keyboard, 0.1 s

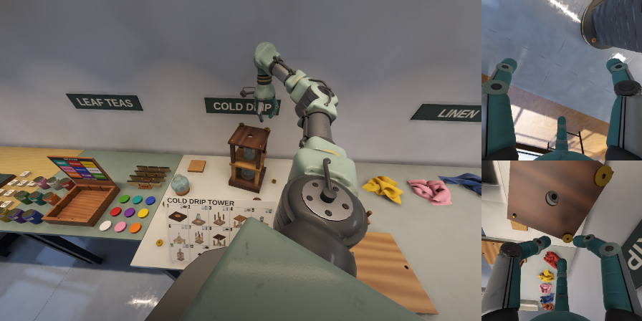R 110 365 688, 9 100 -1, 43 -3 90, 42, tips 0 -28 146, 25 14 147, -25 15 146. L -354 326 -495, 0 100 0, 55 0 84, 142, tips 0 82 147, 71 -41 147, -71 -41 147. Base. Head -57 43. Camera 776, 0 69 73, 100 0 0

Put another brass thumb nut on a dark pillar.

R> a4 f1 s2 q7 L> d1
